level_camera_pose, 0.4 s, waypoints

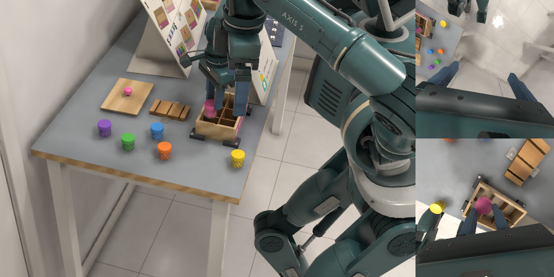R 65 921 1259, -1 100 0, -47 0 88, 33. L 81 584 839, 0 100 0, 5 0 -100, 110. Base. Camera 1024, 3 64 77, 100 -5 0
R516730565499600500453500588033 L520646460500600500505500400110 B500500500

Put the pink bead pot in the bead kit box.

R516738565499600500453500588000
